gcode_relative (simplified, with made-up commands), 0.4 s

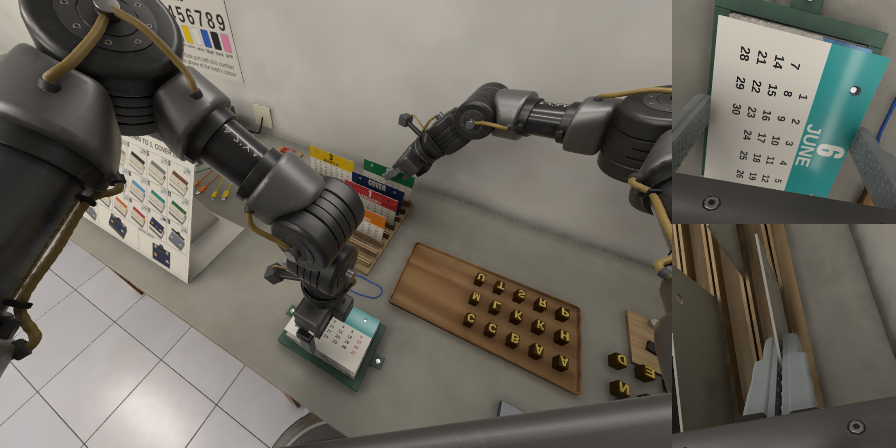R 703 -218 93, 37 44 -82, 77 -64 1, 1. L 331 -13 65, 0 0 -100, 81 -59 0, 104. Base. Head -6 50. Camera 127 -9 585, 64 -7 -76, -11 -99 0

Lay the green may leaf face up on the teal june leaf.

T1 G91 G1 X0.0 Y0.0 Z0.0 A0.0 B0.0 C0.0 S0.1
T2 G91 G1 X0.1 Y-0.1 Z-17.8 A0.0 B0.0 C0.0 S98.1
